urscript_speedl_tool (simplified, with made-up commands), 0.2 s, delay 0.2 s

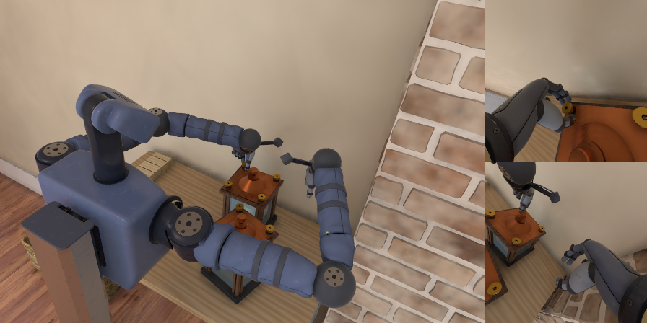R 262 791 921, 1 100 6, 18 -6 98, 37, tips 15 21 125, 23 72 125, 6 73 125, -10 40 66, -21 39 59. L 78 919 1189, 0 100 6, 11 6 -99, 27, tips 15 -25 124, 24 -68 125, 6 -68 125, -10 -40 66, -21 -39 59. Base. Camera 1994, 4 61 79, 100 -7 0

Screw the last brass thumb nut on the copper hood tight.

right: speedl(in_tool([0.000, 0.000, 0.000, 0.00, 0.00, 0.00]), a=5)
right: rq_move(158)
right: set_thumb([0.000, 0.000, 0.000])
right: set_index([0.000, 0.000, 0.000])
right: set_middle([0.000, 0.000, 0.000])
right: set_ring([0.000, 0.000, 0.000])
right: set_little([0.000, 0.000, 0.000])
left: speedl(in_tool([0.002, -0.004, 0.000, 0.00, 0.06, 1.10]), a=5)
left: rq_move(206)
left: set_thumb([0.001, -0.009, 0.000])
left: set_index([0.000, 0.005, 0.000])
left: set_middle([0.000, -0.022, 0.001])
left: set_ring([0.000, 0.000, 0.000])
left: set_little([0.000, 0.000, 0.000])
set_base([0.000, 0.000, 0.00])
